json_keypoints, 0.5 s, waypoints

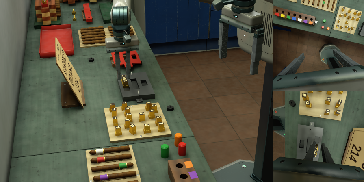R 564 -299 81, 0 0 -100, 93 -37 -1, 26. L 459 248 326, 0 0 -100, 0 -100 0, 128. Base. Camera 1361 1184 921, -44 -76 -48, -86 51 -3
{"right": {"points": [564.2, -299.0, 200.6, 542.2, -290.2, 80.7, 585.1, -307.3, 80.5]}, "left": {"points": [459.3, 248.0, 445.6, 459.1, 174.0, 325.5, 459.0, 322.0, 325.6]}, "base": [0.0, 0.0, 0.000]}

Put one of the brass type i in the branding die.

{"right": {"points": [685.8, -172.8, 190.7, 664.4, -164.3, 70.7, 707.3, -181.0, 70.7]}, "left": {"points": [460.0, 249.5, 445.1, 459.8, 175.3, 325.1, 459.7, 323.3, 325.0]}, "base": [0.1, 0.2, 0.000]}
